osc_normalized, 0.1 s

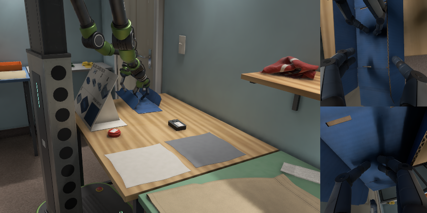R 495 185 22, 2 37 -93, -92 37 13, 15, tips 0 -16 145, 12 17 147, -12 17 146. L 498 277 72, 12 -45 -88, -88 36 -30, 84, tips 0 52 145, 12 -49 147, -12 -50 147. Base. Camera -481 -1243 537, 60 74 -32, 78 -62 3

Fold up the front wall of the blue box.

[0.000, 0.000, 0.000, 0.000, 0.000, 0.000, 0.63, 0.000, 0.000, 0.000, 0.000, 0.000, 0.000, 0.000, 0.000, 0.000, 0.000, 0.000, 0.000, 0.000, 0.000, 0.000, -0.28, 0.000, 0.000, 0.000, 0.000, 0.000, 0.000, 0.000, 0.000, 0.000, 0.000, 0.000, 0.000]
